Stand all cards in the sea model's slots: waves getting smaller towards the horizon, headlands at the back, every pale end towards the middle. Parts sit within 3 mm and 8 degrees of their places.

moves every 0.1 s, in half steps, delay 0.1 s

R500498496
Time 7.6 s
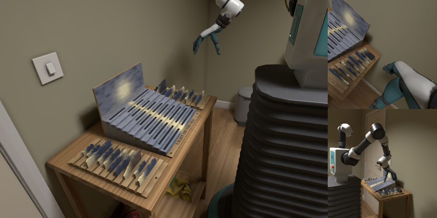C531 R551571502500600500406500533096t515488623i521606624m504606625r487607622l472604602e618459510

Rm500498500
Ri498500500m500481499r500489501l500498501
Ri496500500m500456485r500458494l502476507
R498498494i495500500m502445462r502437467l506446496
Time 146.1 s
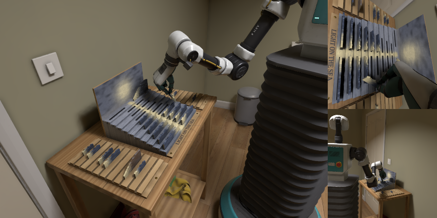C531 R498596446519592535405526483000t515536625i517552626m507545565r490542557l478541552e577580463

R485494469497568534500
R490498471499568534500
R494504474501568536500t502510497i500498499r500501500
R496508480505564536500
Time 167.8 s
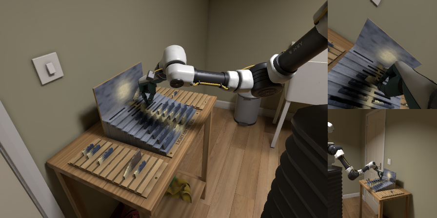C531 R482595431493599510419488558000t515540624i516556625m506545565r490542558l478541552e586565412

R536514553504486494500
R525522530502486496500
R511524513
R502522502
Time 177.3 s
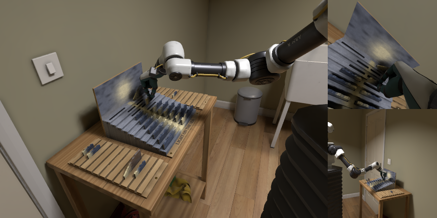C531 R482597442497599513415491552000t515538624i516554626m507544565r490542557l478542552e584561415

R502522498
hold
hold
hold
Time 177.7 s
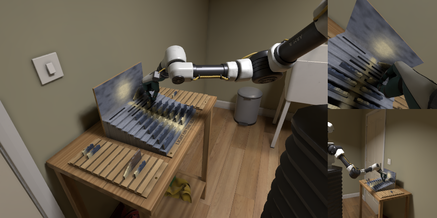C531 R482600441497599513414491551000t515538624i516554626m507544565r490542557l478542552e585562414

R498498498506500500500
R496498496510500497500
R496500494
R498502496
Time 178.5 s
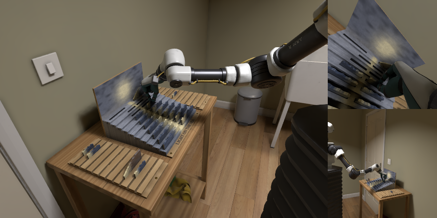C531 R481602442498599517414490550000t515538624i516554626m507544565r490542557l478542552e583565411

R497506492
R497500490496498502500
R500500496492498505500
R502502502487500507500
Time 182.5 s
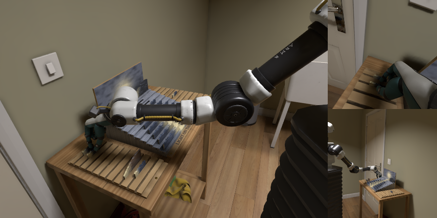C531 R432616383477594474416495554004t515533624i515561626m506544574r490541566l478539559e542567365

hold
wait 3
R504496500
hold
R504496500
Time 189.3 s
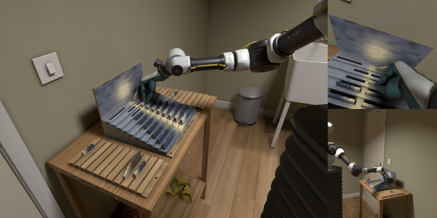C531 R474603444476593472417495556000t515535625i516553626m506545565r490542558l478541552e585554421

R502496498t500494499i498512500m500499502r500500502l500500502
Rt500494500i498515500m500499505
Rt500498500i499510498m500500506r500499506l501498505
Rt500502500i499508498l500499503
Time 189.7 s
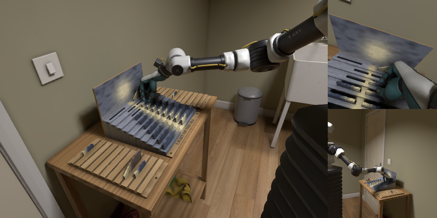C531 R475603444476593472417495556007t515529624i516560624m506544569r490541560l478540555e585554421

R500496498i499506500m500500502r500499505l500500503
R500494494i499503501m500500502l500500502
R501484490i500498501m500500502
R501470488i500496501r500500501
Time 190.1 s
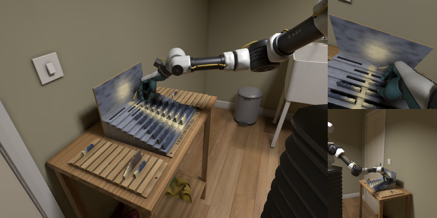C531 R475602443476593472417495556007t515532624i515565625m506544572r490540565l478540558e585554421

R501464488502494498500m500500502l501500501
R505470488507482493500
R515482483511464487500i500499500m500499501
R528490480514448481500
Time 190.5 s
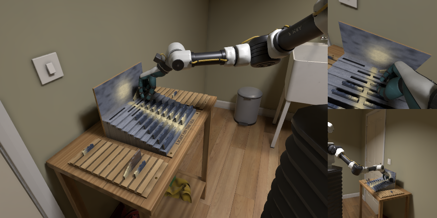C531 R476597441483595474411497546005t515532624i515561625m507544574r490540566l479540559e585550424

R544496472516436475500l500499501
R557498465514426473500
R569500460510420473500
R579500457504414476500
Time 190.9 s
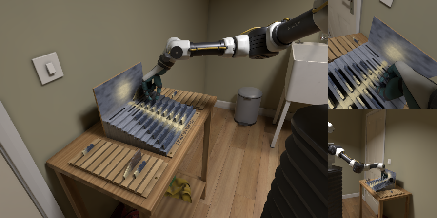C531 R487598436510598482401511501005t515532624i515561625m507543574r490540566l478539560e585543428

R583502457498412480500
R587500457493412485500
R589500459487412489500
R589500461483416491500
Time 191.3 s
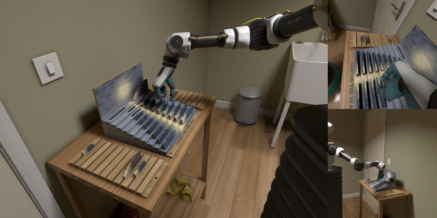C531 R504599428529595491419520445005t515532624i515561625m507543574r490540566l478539560e586537431

R573500466483428493500
R556498473486446497500
R537498483490466499500
hold
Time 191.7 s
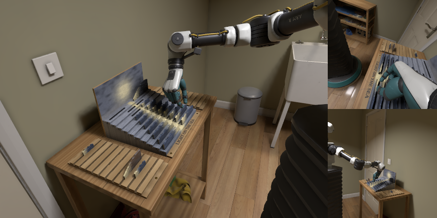C531 R516599423534594495447515417005t515532624i515561625m507543574r490540566l478539560e586535431

hold
hold
hold
B501498506
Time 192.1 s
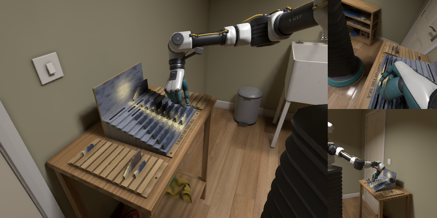C531 R516599423534594495448514416005t515532624i515561625m507543574r490540566l478539560e586536431

B501496516
B502493529
B504490540
B505486551
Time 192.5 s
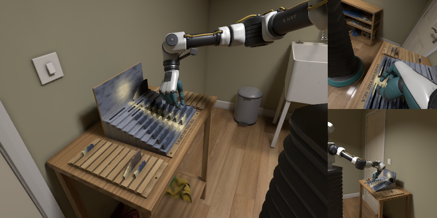C531 R510599420534594497453514413005t515532624i515561625m507543574r490540566l478539560e581536432

B506484560
B507482568
B508481574
B508480579
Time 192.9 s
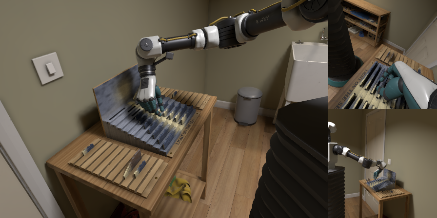C531 R485599406534594504472514405005t515532624i515561625m507543574r490540566l478539560e550536432

B508480580
B508479581
B508479581
B508480578
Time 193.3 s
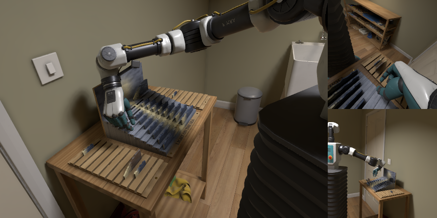C531 R461599385533594512495514401005t515532624i515561625m507543574r490540566l478539560e519536425

B508481574
B507483567
B506485557
B505487549
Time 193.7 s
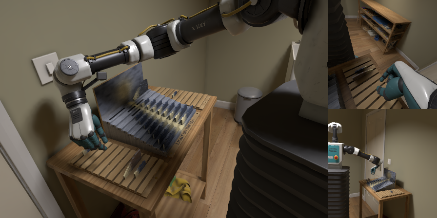C531 R446599362530594518514514402005t515532624i515561625m507543574r490540566l478539560e495536414

B504490539
B502493527
B501496514
hold
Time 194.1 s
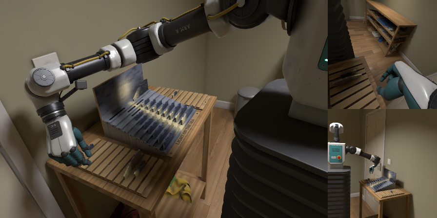C531 R440599352528594521522514404005t515532624i515561625m507543574r490540566l478539560e485536407

hold
hold
hold
hold
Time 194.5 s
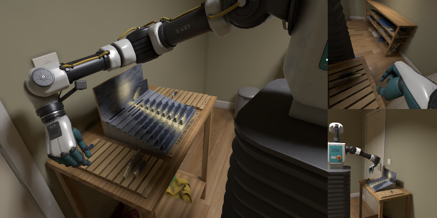C531 R441599352528594520522514404005t515532624i515561625m507543574r490540566l478539560e485536407

hold
hold
hold
Rt501506500i504507500
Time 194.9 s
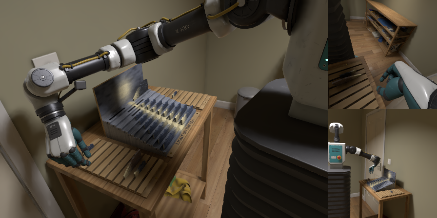C531 R440599352528594520522514404005t515532624i515561625m507543574r490540566l478539560e485536407

Rt502516497i504509500
Ri505509500
Rt502511497i503509500
hold
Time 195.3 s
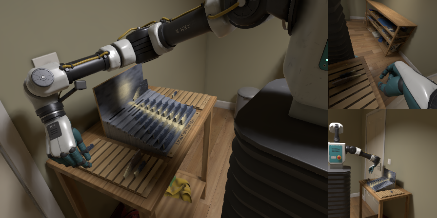C531 R441599352528594520522514404000t517547621i521571625m507543574r490540566l478539560e485536407

hold
Ri500501500
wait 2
R517502507494490496500
R534508517483478491500
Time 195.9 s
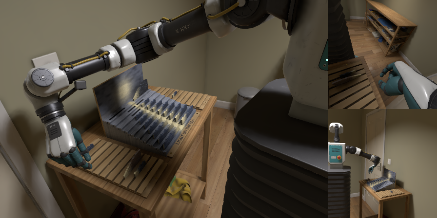C531 R441599352528594520523514404000t517549621i521575625m507543574r490540566l478539560e485535407

R555516532471462484500
R570522541458450481500
R580526546449446484500
R580528548443450489500
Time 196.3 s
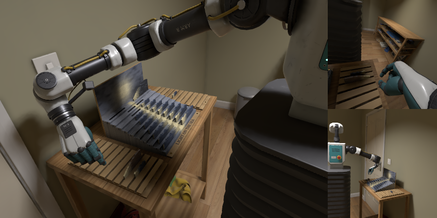C531 R452603358534594508548490413000t517549621i521575625m507543574r490540566l478539560e486534410

R572526544441456495500
R559524537442464499500
R542524525452474504500
R523524512466486505500
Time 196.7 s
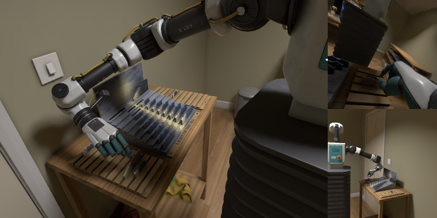C531 R464609365538591481569459440000t517549621i521575625m507543574r490540566l478539560e489535413

R508526503482494503500
R502524500
R502522498
R502518496
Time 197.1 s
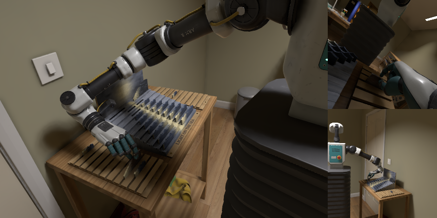C531 R466614366537589472572454448000t517549621i521575625m507543574r490540566l478539560e491541412

hold
R502502498
hold
hold
Rt502509495i500498500
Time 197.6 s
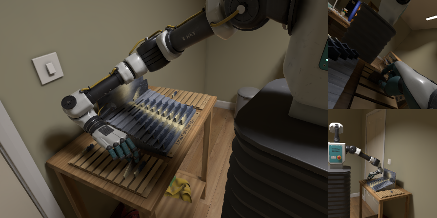C531 R466616366537589473572454447000t517549621i521575625m507543574r490540566l478539560e492543411

hold
Rt502509495
Rt501505497i500498501
Rt501506496i500498500
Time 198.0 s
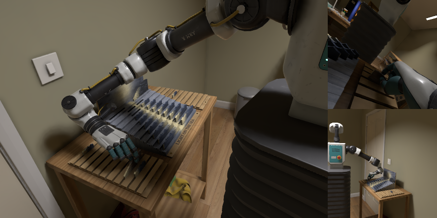C531 R466616366537589473572454447000t519558616i521574626m507543574r490540566l478539560e492543411

Rt500506496i500498500
Rt500505498i500496500
hold
hold
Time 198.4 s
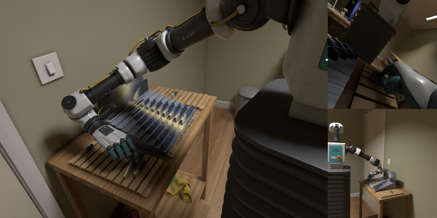C531 R466616366537589473572454447000t519560615i521574626m507543574r490540566l478539560e492543411

Rt500503499
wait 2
R502484498
R502474498502500500500
R500464496512498499500
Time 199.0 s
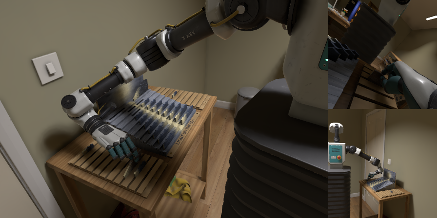C531 R466614366537589473572455447000t519560616i521573627m507543574r490540566l478539560e491541412

R497464492524498498500
R489462485540500499500
R482464477552506500500
R478468472560514503500
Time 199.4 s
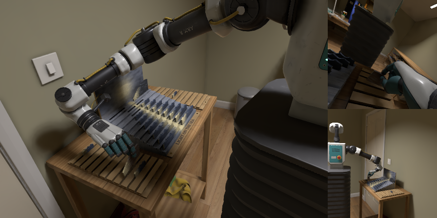C531 R464608365537593495571468438000t519560616i521573627m507543574r490540566l478539560e489536412

R473474470563520509500
R471480470561528515500
R471484470560534521500
R472488472558540527500
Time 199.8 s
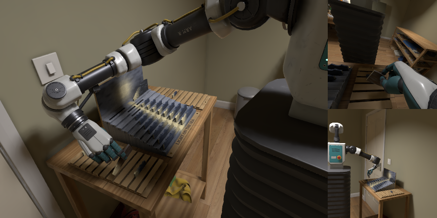C531 R458604360531591528560504420000t519560616i521573627m507543574r490540566l478539560e487538409

R472488472557544532500
R470490472553550540500
R468488473550556546500
R470488476542558553500
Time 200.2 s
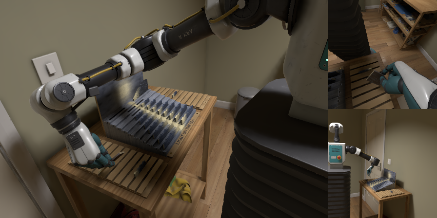C531 R451602356523583551525546415000t519560616i521574627m507543574r490540566l478539560e488543406

R470488478537560557500
R472486482529562560500
R475484484519562563500
R475482488511564563500
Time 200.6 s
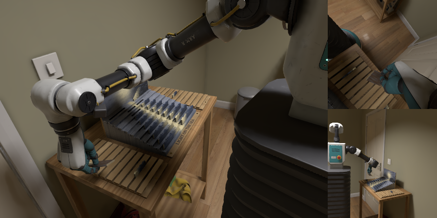C531 R445600353514579560469561427000t519560616i521574627m507543574r490540566l478539560e492551405

R477484490503564562500
R479482492497566562500
R481480493491564563500
R482478495485564561500
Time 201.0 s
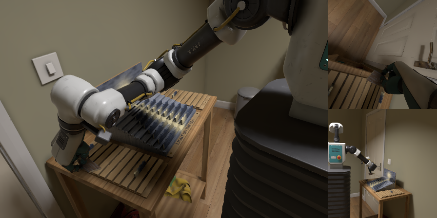C531 R440597351507583555425541448000t519560616i521574627m507543574r490540566l478539560e498558403

R482478497479564560500
R484480499475564558500
R486480499473562558500
R488480499470558557500
